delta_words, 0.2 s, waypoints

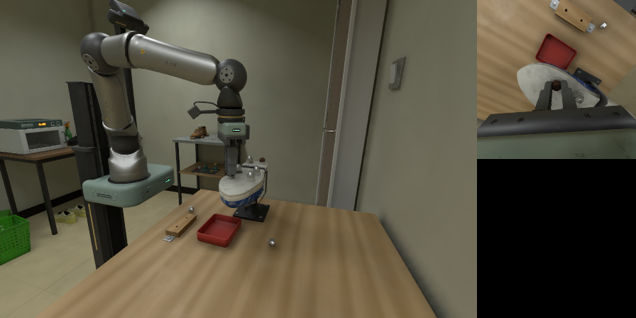R -19 163 531, 0 100 0, -26 0 96, 16. Base. Camera 348, 0 25 97, 100 -1 0

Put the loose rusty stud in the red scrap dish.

R left 1 up 3 near 1 ccw 20 close 16 B500500500
